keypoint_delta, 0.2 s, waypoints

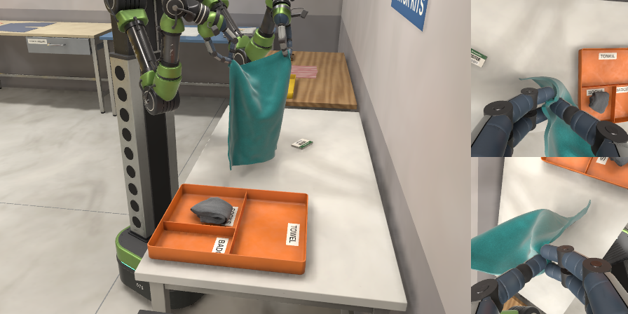R -27 320 1409, 40 91 11, -87 42 -25, 0, tips 0 -12 143, 12 -1 145, -12 1 145. L 167 318 1491, 12 97 -21, -28 -17 -95, 0, tips 0 9 144, 12 -4 147, -12 -3 146. Base. Camera 762, 0 43 90, 100 0 0

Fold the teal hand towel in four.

R500500500t500516493i500487492m500486492 L500500500t500481490i500516491m500515492 B500500500
